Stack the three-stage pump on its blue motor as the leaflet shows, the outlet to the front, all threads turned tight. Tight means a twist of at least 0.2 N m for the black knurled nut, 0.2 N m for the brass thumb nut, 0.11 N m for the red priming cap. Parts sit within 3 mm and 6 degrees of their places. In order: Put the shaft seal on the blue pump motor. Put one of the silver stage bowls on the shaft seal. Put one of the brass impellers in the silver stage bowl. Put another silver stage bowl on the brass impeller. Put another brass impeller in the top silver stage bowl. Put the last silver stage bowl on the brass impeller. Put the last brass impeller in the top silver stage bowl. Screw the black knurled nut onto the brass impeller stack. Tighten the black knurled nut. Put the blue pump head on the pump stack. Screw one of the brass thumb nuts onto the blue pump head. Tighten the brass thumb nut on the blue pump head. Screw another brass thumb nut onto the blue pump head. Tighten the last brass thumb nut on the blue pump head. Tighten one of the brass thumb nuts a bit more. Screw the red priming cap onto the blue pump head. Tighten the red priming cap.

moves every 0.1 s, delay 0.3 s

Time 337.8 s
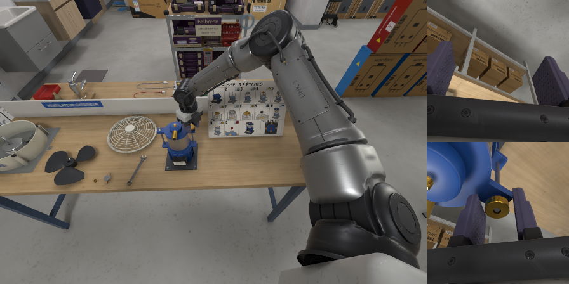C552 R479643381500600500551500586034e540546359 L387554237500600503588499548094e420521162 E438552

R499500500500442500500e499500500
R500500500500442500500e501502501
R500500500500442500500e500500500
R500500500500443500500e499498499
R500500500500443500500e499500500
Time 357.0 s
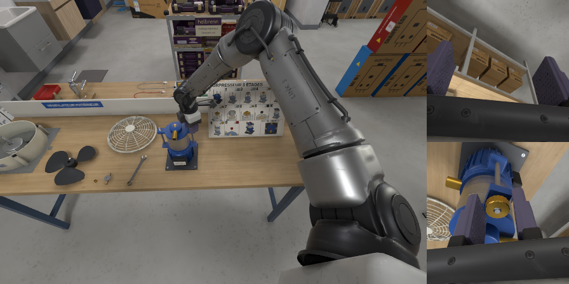C552 R479643381500600500569500428034e532540355 L387554237500600503588499548094e420521162 E438552

R500500500500446501500
R500500500500446500500
R500500499500445500500
R500500500500445500500
R500500500501445500500e504505502
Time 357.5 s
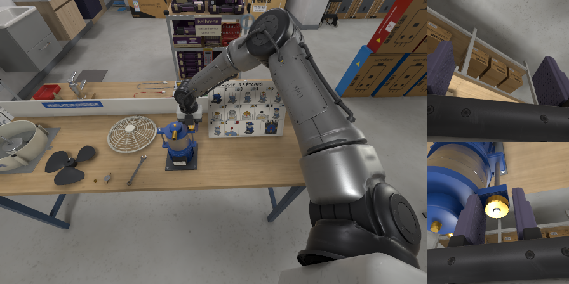C552 R479643381500600500598500521034e538545358 L387554237500600503588499548094e420521162 E438552

R500500500500446501500e502502501
R500500500500447501500
R500500500500457500500e501500500
R500501500500469500466
R499500500500483500500
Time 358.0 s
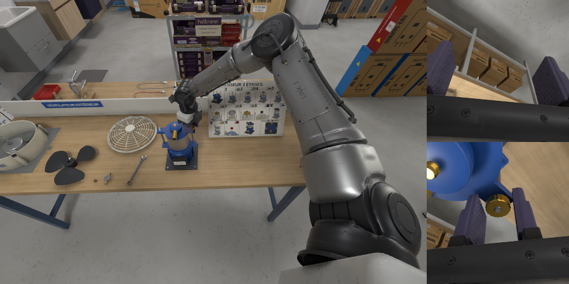C552 R479643381499600500534500594034e541548359 L387554237500600503588499548094e420521163 E438552

hold
hold
R500500500500500500500
hold
hold
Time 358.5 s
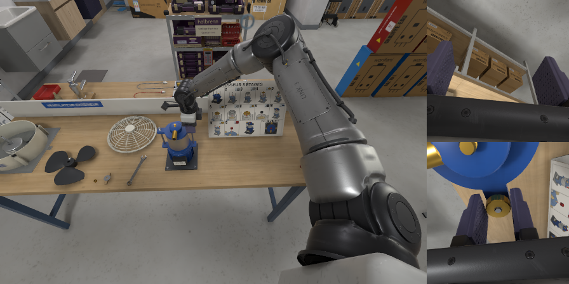C552 R479643381500600500505500600026e541548359 L387554237500600503588499548094e420521162 E438552

hold
R500500500500517500500
R500500500500536500500
R500500500500548500500
R500500500500553500500
R500500500500555500500e491492496
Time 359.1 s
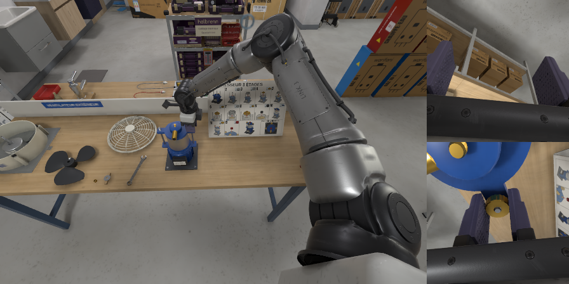C552 R479643381500600500530500595025e540547359 L387554237500600503588499548094e420521162 E438552

R500500500500556500500
R500500500500556500500
R500500500499556500500
R501500500499556500500
R501500500500556500500e487491493
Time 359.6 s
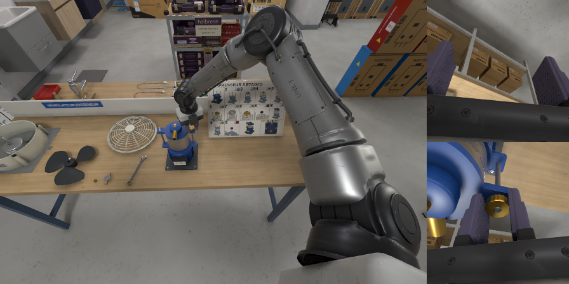C552 R479643381500600500597500525025e534541356 L387554237500600503588499548094e420521163 E438552

R501500500500556499500e492495496
R501500500500556499500e498499499
R501500500500555499500e501500500
R502500500499556500500
R502500500499556500500
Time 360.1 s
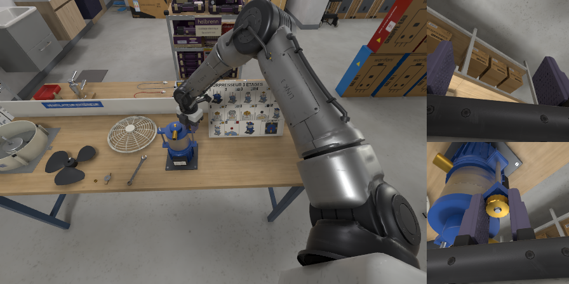C552 R479643381499600500570501429025e529538353 L387554237500600503588499548094e420521163 E438552

R502500500499554499500e484492491
R502500500499544499500
R502500499499532499500
R502500499500518499500
hold
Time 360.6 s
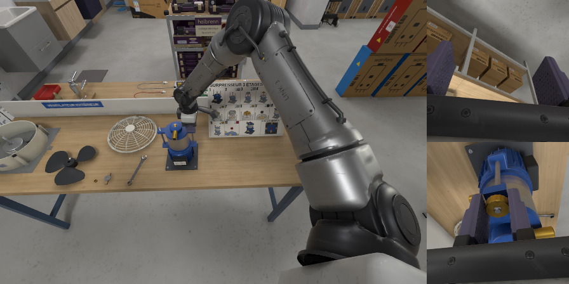C552 R479643381499600500482500402025e523535350 L387554237500600503588499548094e421521163 E438552

hold
hold
R501500500500500500500
hold
hold
hold
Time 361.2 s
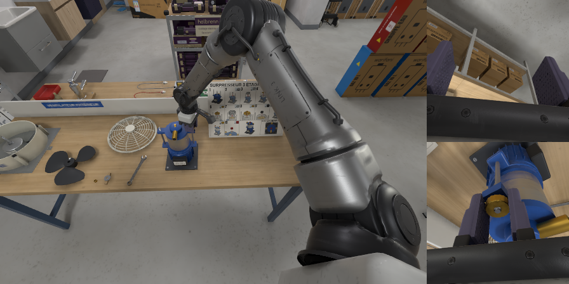C552 R479643381499600500466500406025e521535349 L387554237500600503588499548094e421521162 E438552

R500500500500500500500
hold
hold
hold
R500500500500500500510
R500500500500500500509
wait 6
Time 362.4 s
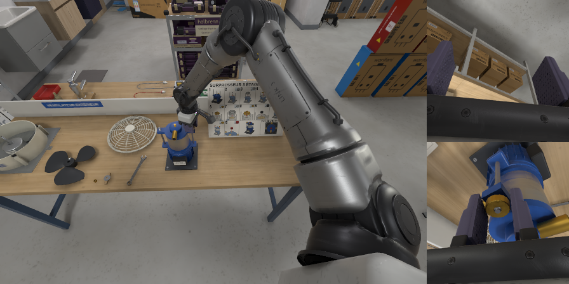C552 R479643381499600500465500406034e521534349 L387554237500600503588499548094e420521163 E438552

R505490499500498499500
R513482497500496499500
R528484495500495500500
R544495492499495500508
R552506490499495499500
R553513490500495499500
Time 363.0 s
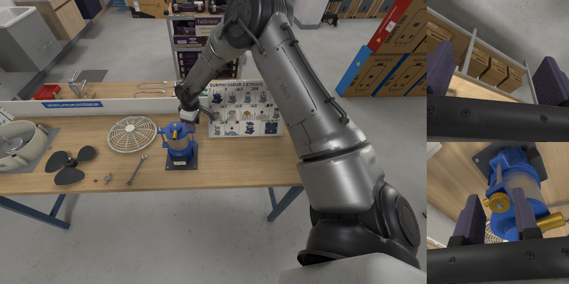C552 R485638380499600501470500405034e526528348 L387554237500600503588499548094e420521162 E438552

R552517490500496500500e527498506
R552519490500496500500e526502507
R552520490500496500500e522504506
R550521490500496499500e520507506
R550521490500497499500e520509507
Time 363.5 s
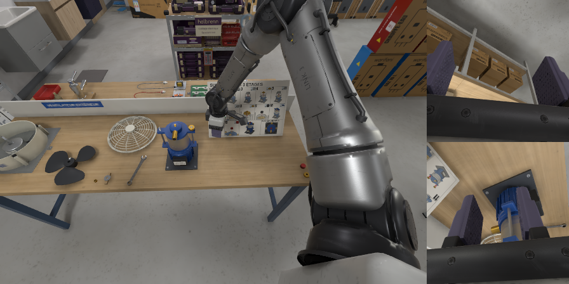C552 R513645375500600500478500402042e541525351 L387554237500600503588499548094e420521162 E438552

R551521490499497500500e519510507
R551521490500496500500e519512507
R551521491500496499500e520512506
R551520490500496499500
R551520490500496500500
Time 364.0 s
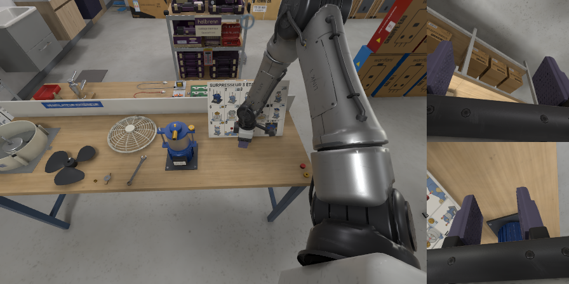C552 R540656369500600500485500401042e552530355 L387554237500600503588499548094e420521162 E438552

R551521490500497500500
R552521491500497500500
R552521491500496499500
R551521490500496499500
R551520491500496500500
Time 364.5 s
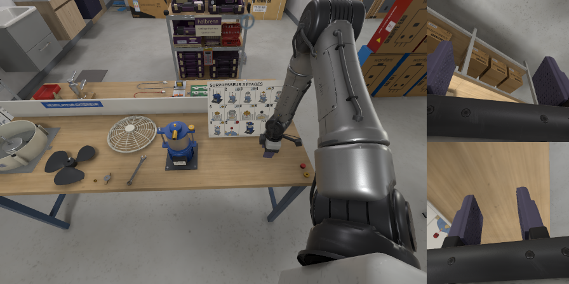C552 R568667364500600500492500400042e567539357 L387554237500600503588499548094e420521162 E438552

R552520491500496500500e543520494
R552521491500496500500e538523493
R550521491500497500500e531522493
R548520491500497499500e522523495
R546518492501496499500
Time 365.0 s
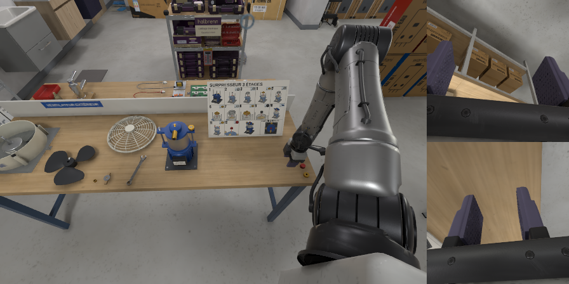C552 R595678359500600499499499400042e588551355 L387554237500600503588499548094e420521162 E438552

R536514494
R525509496500498500500
R513505498
hold
hold
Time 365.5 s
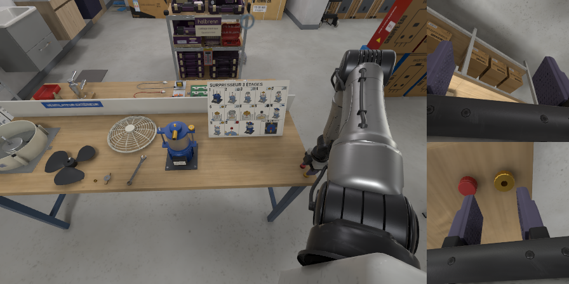C552 R616687355500600500504500400042e596562354 L387554237500600503588499548094e420521162 E438552

hold
R500500500500497500500
R499501500500493500500
R499501499500489500500
R498502499500486500500
